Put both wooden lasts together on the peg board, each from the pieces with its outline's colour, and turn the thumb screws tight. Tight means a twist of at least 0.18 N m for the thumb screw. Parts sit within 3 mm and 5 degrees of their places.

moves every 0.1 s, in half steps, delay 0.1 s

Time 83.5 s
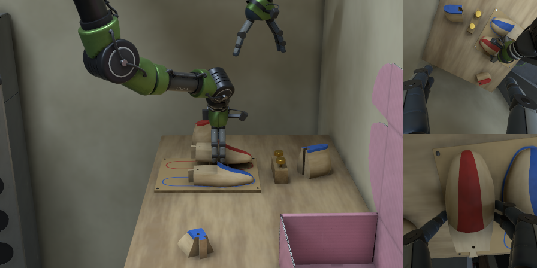C519 R513648641501600500495500400076t500454645i512549647m488545647e447562573 L544576663499600500407499464126t500575645i512426647m488426647e479489665

R498502501499502496500
R498500501500500497500
hold
hold
hold
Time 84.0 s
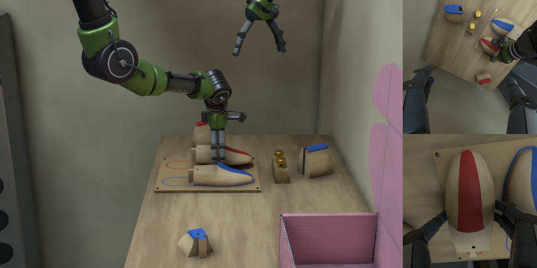C519 R513649641504600500495500400076t500454645i512549647m488545647e446562573 L544576663499600500407499464126t500575645i512426647m488426647e479489665

R497496500
hold
R496496501
hold
R496500501
R498502501
R498504501
R498506501
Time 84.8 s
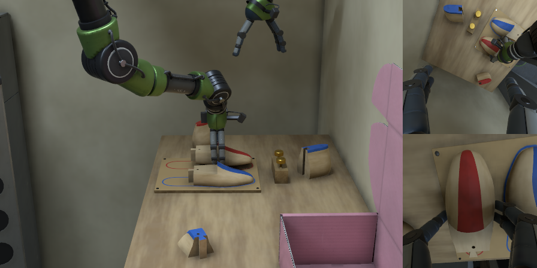C519 R513650641504600500495500400076t500454645i512549647m488545647e446562573 L544576663499600500407499464126t500575645i512426647m488426647e479489665

R497510500
R497514500
R497496500
hold
hold
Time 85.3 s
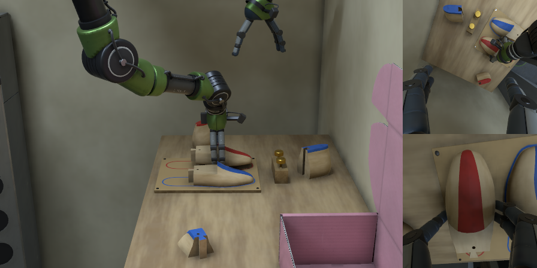C519 R513650642504600500495500400075t500454645i512549646m488545647e447561573 L544576663499600500407499464126t500575645i512426647m488426647e479489665

R500496500
hold
hold
hold
hold
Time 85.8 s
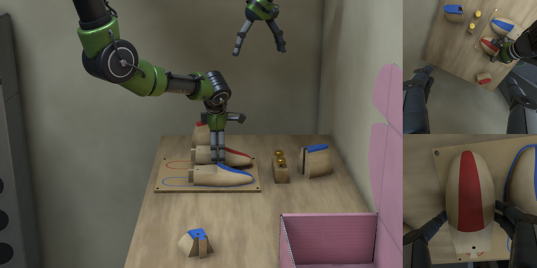C519 R513650642504600500495500400075t500454645i512549647m488545647e446562573 L544576663499600500407499464126t500575645i512426647m488426647e479489665

R498498501
R498502501
R498506501
R498510501
R498512501
R498512501
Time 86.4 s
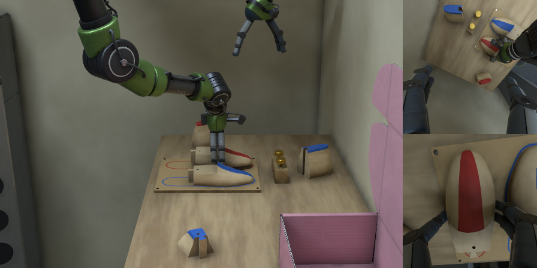C519 R513652642504600500495500400075t500455645i512549646m488545647e447561574 L544576663499600500407499464126t500575645i512426647m488426647e479489665

R498510501
hold
hold
hold
R497496500
hold
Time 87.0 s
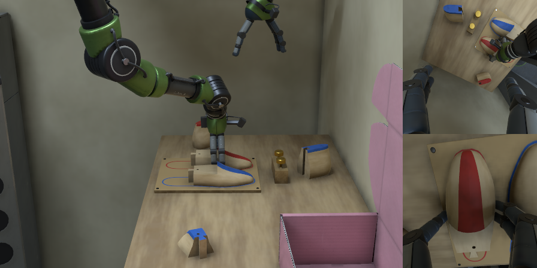C519 R513653642504600500494500400075t500455645i512549646m488545647e448561574 L544576663499600500407499464126t500575645i512426647m488426647e479489665

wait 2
R498498501t500523497i500481499m500481498
R498500501t500509500i500493500m500493500
Rt500499500i500501500m500501500
Rt500498500i500502500m500502500
Rt500497500i500502500m500502500
Rt500496500i500503500m500503500
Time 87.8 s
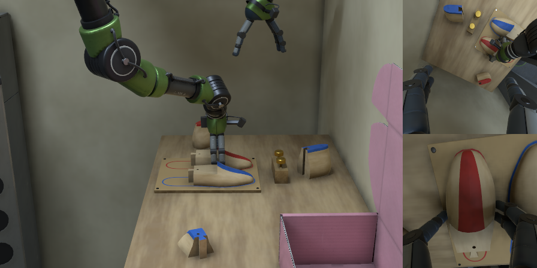C519 R513653642504600500495500400080t500452645i512552646m488548647e448561574 L544576663499600500407499464126t500575645i512426647m488426647e479489665

R499492498t500492500i500506500m500506500
R498480497t500494500i500505500m500505500
R495454494t500497501i500501500m500503500
R495428486i500497500
R496410468500496500500
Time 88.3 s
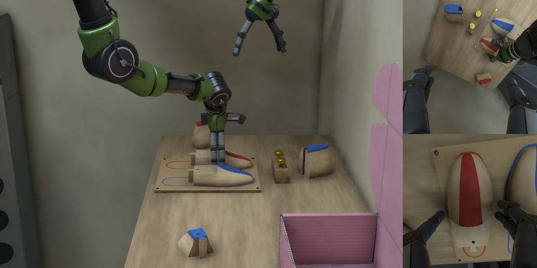C519 R513649641504600500495500400092t500445645i512556646m488553647e447562573 L544576663499600500407499464126t500575645i512426647m488426647e479489665

R496406444500490500500
R494424410498482501500
R494446383498476501500
R492470364498472501500
R492484354500470503500
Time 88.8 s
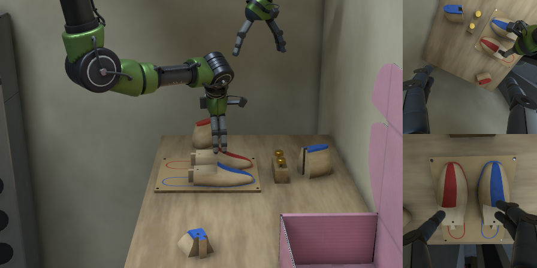C519 R512634626504600500505500400091t500446646i512554646m488553647e438564564 L544576663499600500407499464126t500575645i512426647m488426647e479489665

R492492350500468503500
R492496350498468504500
R492500350497468502500
R492502350497468502500
R493506349497468502500
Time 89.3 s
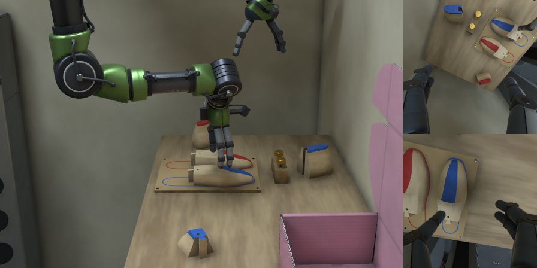C519 R511633596502600501526500404091t500446646i512554646m488553647e431565558 L544576663499600500407499464126t500575645i512426647m488426647e479489665

R493510352497468502500
R492518364497470502500
R492524384497472502500
R493526416498480501500
R495524446498486501500
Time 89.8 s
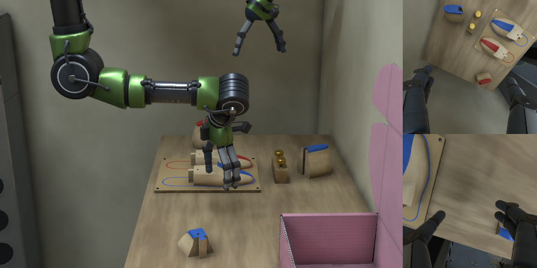C519 R510636567501600501547500412091t500446646i512554646m488553647e432565556 L544576663499600500407499464126t500575645i512426647m488426647e479489665

R497516472
hold
hold
hold
hold
B499498495
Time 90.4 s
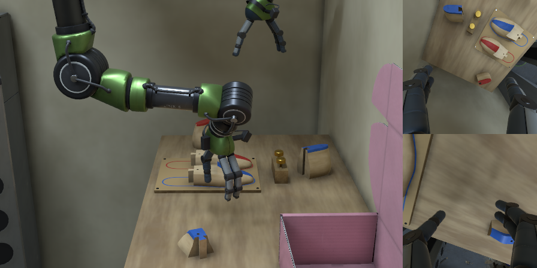C519 R510638563501600500550500413091t500446646i512554646m488553647e433565556 L544576663499600500407499464126t500575645i512426647m488426647e479489665

B494493481
R499498498 B488487463
B484483450
B483481446
B484483451
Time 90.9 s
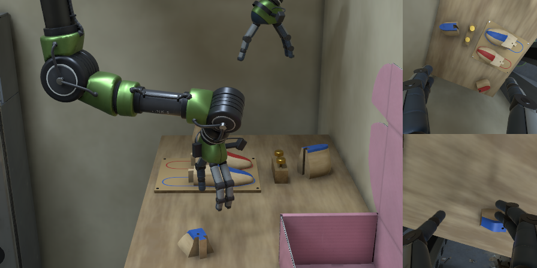C519 R503638547500600499541499409091t500446646i512554646m488553647e426565546 L547576643499600500404499473126t500575645i512426647m488426647e483489650

B489487464
B495494482
hold
hold
hold
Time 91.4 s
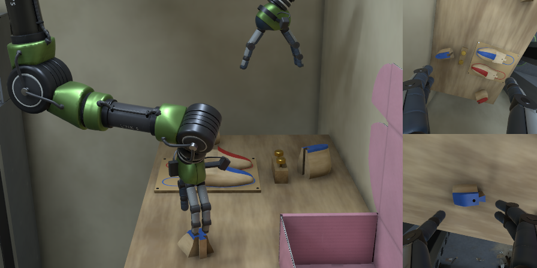C519 R493638526501600500531500405091t500446646i512554646m488553647e417565535 L547575616499600501401499484126t500575645i512426647m488426647e484490633

hold
hold
hold
hold
hold
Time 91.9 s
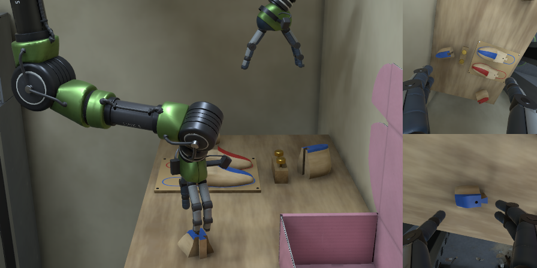C519 R494638526501600500531500405091t500446646i512554646m488553647e417565535 L547576617499600501401499484126t500575645i512426647m488426647e485489632

hold
hold
hold
hold
R497508500t500497500i500502500m500503500 L493496500
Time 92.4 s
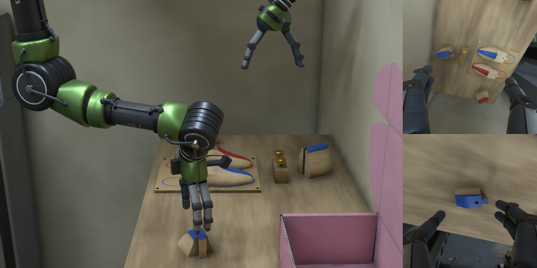C519 R494638527501600500531500405091t500446646i512554646m488553647e418565535 L548576618499600500401499484126t500575645i512426647m488426647e484489632

R497520502
R498544504i500502500
R498564504
R498572504
R498570504
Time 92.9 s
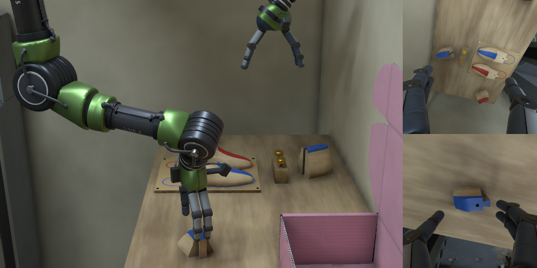C519 R494646527500600500531500405096t500443646i512556646m488556647e420565535 L548576618499600500401499484126t500575645i512426647m488426647e484490633

R497552502500500500500
R496534501
hold
hold
R498500501
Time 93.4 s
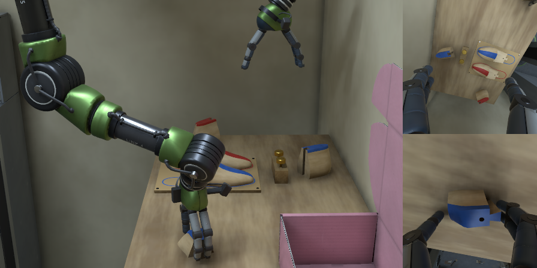C519 R494655527500600500531500405096t500443646i512556646m488556647e423564534 L548576618499600500401499484126t500575645i512426647m488426647e484490633

hold
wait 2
Rt500504500i500495500m500496500
hold
Rt500504500i500495500m500496500
Rt500504500i500495500m500496500
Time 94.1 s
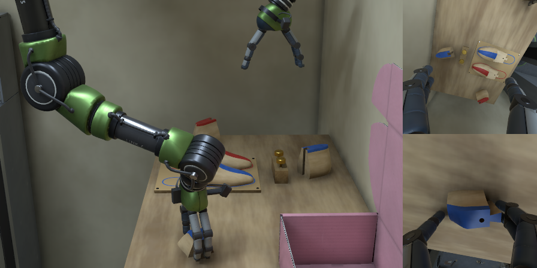C519 R494655527500600500531500405090t500446646i512552646m488553647e423564534 L548576618499600500401499484126t500575645i512426647m488426647e484490633

Rt500504500i500495500m500496500
Rt500504500i500495500m500495500
R498496501t500504500i500501500m500495500
Rt500504500i500502500m500495500
Rt500504500m500495500
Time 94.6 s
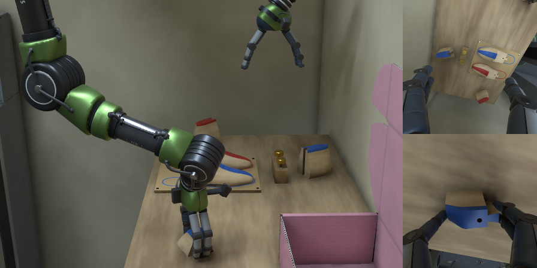C519 R494655527500600500531500405079t500451646i512548646m488547647e423564534 L548576618499600500401499484126t500575645i512426647m488426647e484490633

Rt500505500m500495500
Rt500500499m500495500
Rt500499500m500495500
Rm500495500
Rm500495500
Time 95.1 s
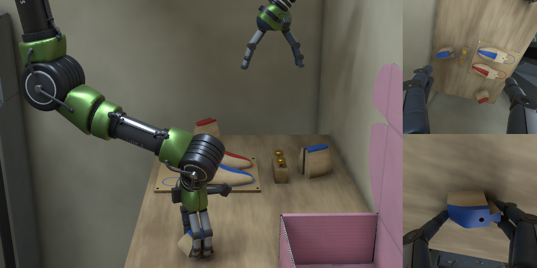C519 R494655527500600500531500405074t500453645i512550646m488540647e423564534 L548576618499600500401499484126t500575645i512426647m488426647e484490633

Rm500495500
Rm500495500
Rm500495500
Rm500495500
Ri500499500m500499500
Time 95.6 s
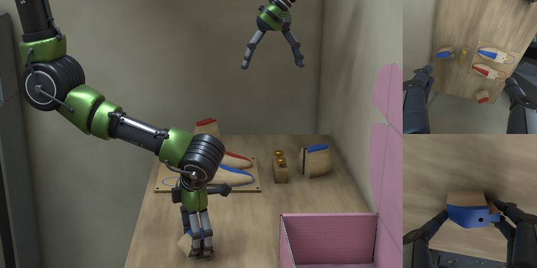C519 R494655527500600500531500405072t500453646i512550646m488534647e423564534 L548576618499600500401499484126t500575645i512426647m488426647e484490633

Rt500511499i500491500m500493498
Rt500522497i500483499m500486496
Rt500529495i500478499m500480495
Rt500527495m500480495
Rt500528494i500476498m500477494
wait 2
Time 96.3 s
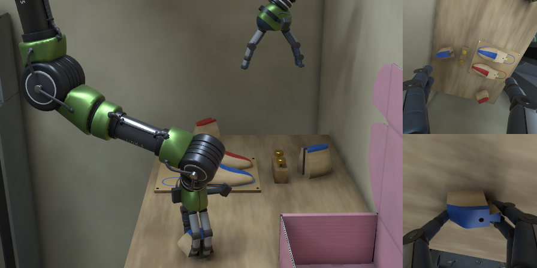C519 R494655527500600500531500405066t500457645i512547647m488532646e423564534 L548576618499600500401499484126t500575645i512426647m488426647e484490633

R497490502
R497476502
R498446504
R499420508498496501500
R499402516499484498500
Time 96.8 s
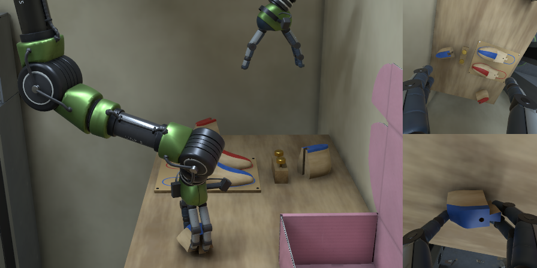C519 R494648527500600500531500405066t500457645i512547647m488532646e420565535 L548576618499600500401499484126t500575645i512426647m488426647e484490633

R498402524498468497500
R495414531493448483500
R497430537486430468500
R492446540481412457500
R494456542477398455500
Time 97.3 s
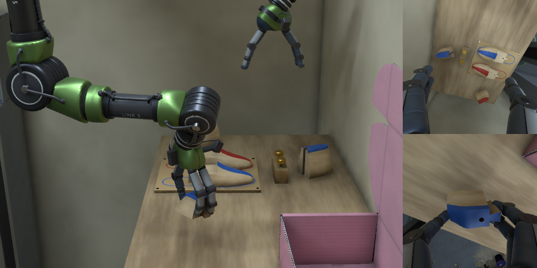C519 R494633532512599496558490419066t500457645i512547647m488532646e414565537 L548576618499600500401499484126t500575645i512426647m488426647e484490633

R492466543473382460500
R494474542469372468500
R495484541467364479500
R498492541464360492500
R498502541464358504500
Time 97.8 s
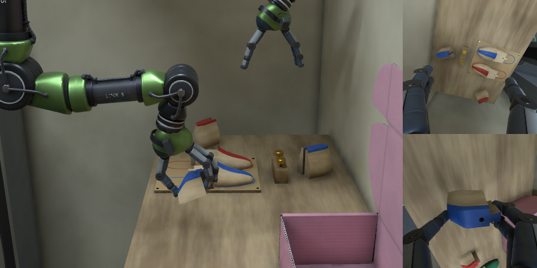C519 R493627541538592501592462494066t500457645i512547647m488532646e402565537 L547576618499600500401499484126t500575645i512426647m488426647e484490633

R500510544463362514500
R499518550465370526500
R501522559468378534500
R501518579472386536500
R502508598475390533500
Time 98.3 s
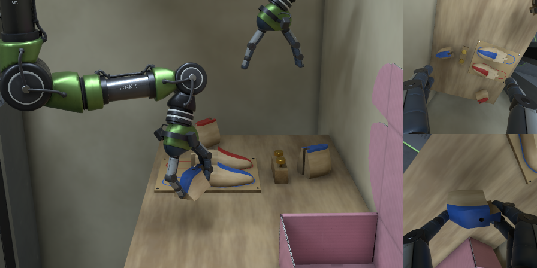C519 R493630551520598507559482579066t500457645i512547647m488532646e408565537 L548576618499600500401499484126t500575645i512426647m488426647e484490633

R501502613478392528500
R500500622483390520500
R498500626489388513500
R498498626495384506500
R498498626500380503500
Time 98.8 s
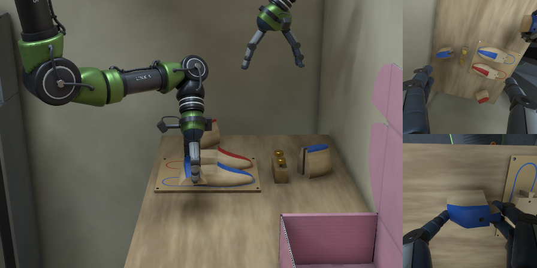C519 R494632573500600501486499599066t500457645i512547647m488532646e419565543 L548576618499600500401499484126t500575645i512426647m488426647e484490632

R498498626500378500500
R498502626502378499500
R498506626502380499500 L493498500
R500516619503384500500
R500526609503392500500
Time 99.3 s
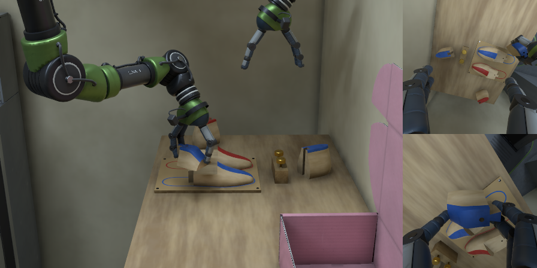C519 R494633601499600498412500547066t500457645i512547647m488532646e421564548 L548576618499600500401499484126t500575645i512426647m488426647e484490632

R500536584504414499500
R498538561504438499500
R499532536504464499500
R499522518
hold
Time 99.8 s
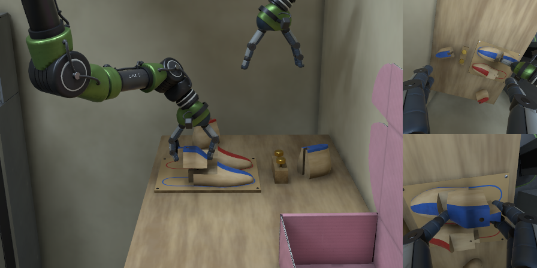C519 R494639613499600499400499506066t500457645i512547647m488532646e422564551 L548576618499600500401499484126t500575645i512426647m488426647e484490632

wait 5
R499500498
hold
hold
hold
hold
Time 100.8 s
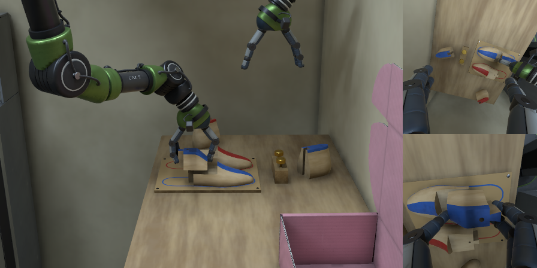C519 R494641614499600500400499505066t500457645i512547647m488532646e422564551 L548576618499600500401499484126t500575645i512426647m488426647e484490632

R498498497496500501500
R499498496494498502500
R499500496
R499506498
R499510498
R499514498499500498500
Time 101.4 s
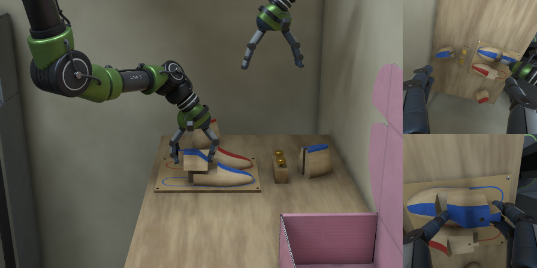C519 R494641613498600497400498504066t500457645i512547647m488532646e423563552 L548576618499600500401499484126t500575645i512426647m488426647e484490632

R497514500
R498512501
hold
hold
hold
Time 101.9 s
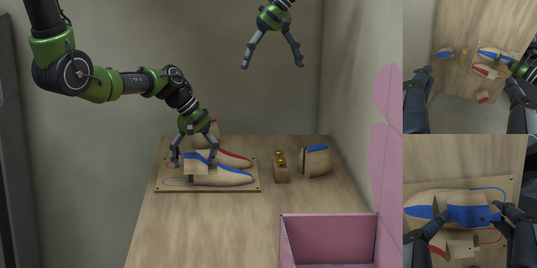C519 R495643613499600497400499504066t500457645i512547647m488532646e424563553 L548576618499600500401499484126t500575645i512426647m488426647e484489632

R498498501
hold
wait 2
R497500500t500525495i500479498m500480495
R497502500t500511499i500490500m500491499
Rt500499500i500501500m500501500
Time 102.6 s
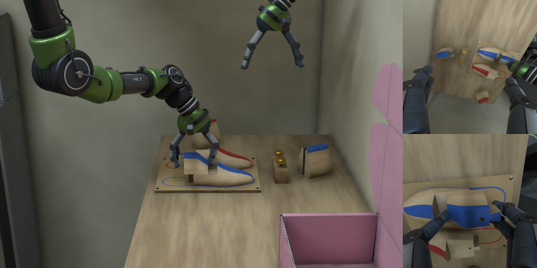C519 R495643613499600497400499504067t500456645i512548647m488533646e424563553 L548576618499600500401499484126t500575645i512426647m488426647e484490632

Rt500499500i500502500m500502500
R496498498498502494500t500498500i500503500m500503500
R496494498499502486500t500497500i500504500m500504500
R493488498498504474500t500497500
R492482499498506467500t500497500i500501500
R490482497498506467500t500500501i500498500m500510500
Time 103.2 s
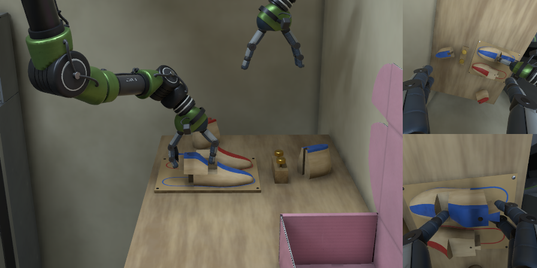C519 R494643613507600496400508506076t500452645i512552647m488537646e422564551 L548576618499600500401499484126t500575645i512426647m488426647e484490632

R494484499499504471500i500496500m500509500
R499492498i500495500
R507496500498502491500
R513498501i500497500
R517498500
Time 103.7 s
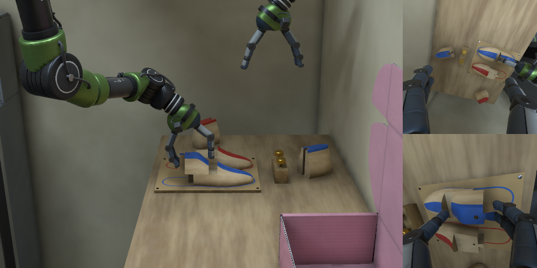C519 R495640613522597495403523508078t500452645i512548646m488546646e419564549 L547576618499600500401499484126t500575645i512426647m488426647e484490632

R519498499i500497500
R520498497
R519498499
R519498499
R517498500i500499500
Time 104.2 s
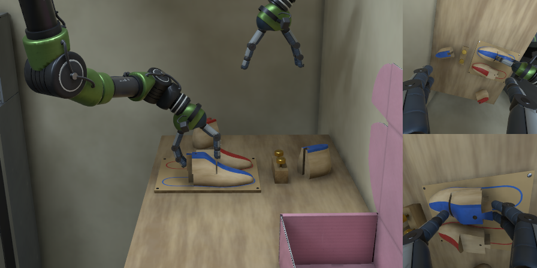C519 R499640612522597494403523508077t500452646i512546646m488546646e421564551 L548576618499600500401499484126t500575645i512426647m488426647e484490632

R513498501i500500501
R510498500i500499500
R506500501
R497500500i500495500
R490500500
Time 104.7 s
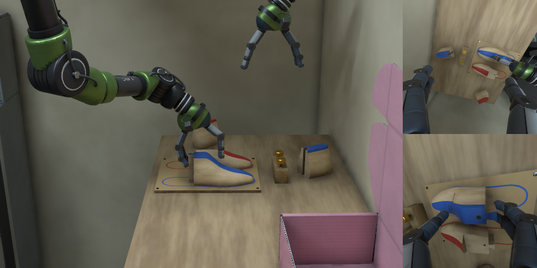C519 R501640613522597494403523508079t500452646i512551646m488546646e422564552 L547576618499600500401499484126t500575645i512426647m488426647e484490632

R489500498i500493500
Ri500493500
hold
hold
hold
R496496501t500495500i500501501m500505500
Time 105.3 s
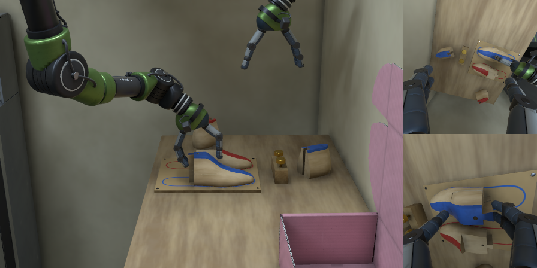C519 R500640612522597494403523508077t500452646i512546646m488546646e421564551 L547576618499600500401499484126t500575645i512426647m488426647e484490632

R494492499i500502501
R494484499t500496500i500503501
R494474499i500503500
R495448494500502500500
R495424484500506500500i500502499
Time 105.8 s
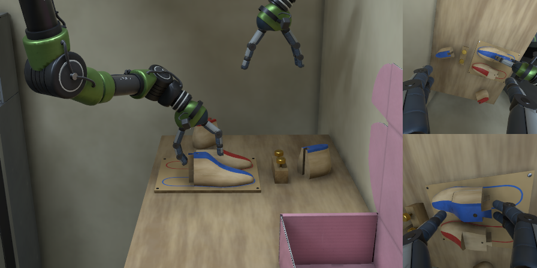C519 R499637612522597494403523508085t500448646i512550647m488551646e420564550 L548576618499600500401499484126t500575645i512426647m488426647e484490632

R494412458501518502500
R491416427501532502500
R488436392501552504500
R485456367502566506500
R483476351502576506500
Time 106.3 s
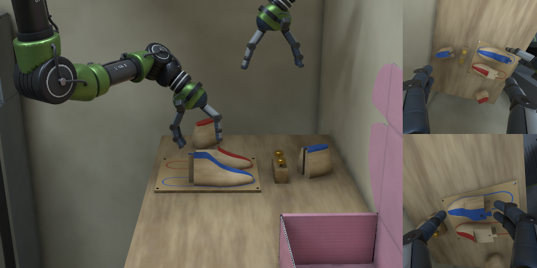C519 R498622600520598491406521528086t500448646i512551646m488551646e416565544 L548576618499600500401499484126t500575645i512426647m488426647e484490632

R483488344504580505500
R483496341504582505500
R482498340504582505500
R482498340502582503500
R482498340502584503500
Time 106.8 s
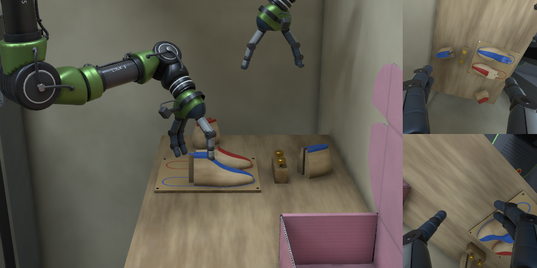C519 R495620568509599487435515574086t500448646i512551646m488551646e410565536 L548576618499600500401499484126t500575645i512426647m488426647e484490632

R480500341502584503500
R482500340504582502500
R482500340504582502500
R482500340504582499500
R482498340504582499500
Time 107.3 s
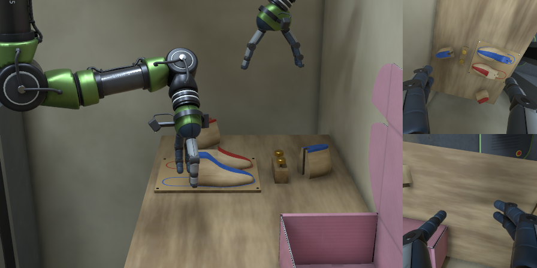C519 R491620535500599489486511598086t500448646i512551646m488551646e405565536 L548576618499600500401499484126t500575645i512426647m488426647e484490632

R482498340503582498500
R482500340502582499500
R480502341503582498500
R477502341503582498500
R477502341502584496500
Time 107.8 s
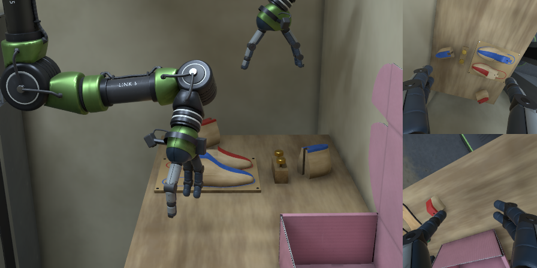C519 R488620504496600495542506591086t500448646i512551646m488551646e411565537 L548576618499600500401499484126t500575645i512426647m488426647e484490633

R479510342502584496500
R482520347500582497500
R483544366499580496500
R485566392499576496500
R488582429499568496500
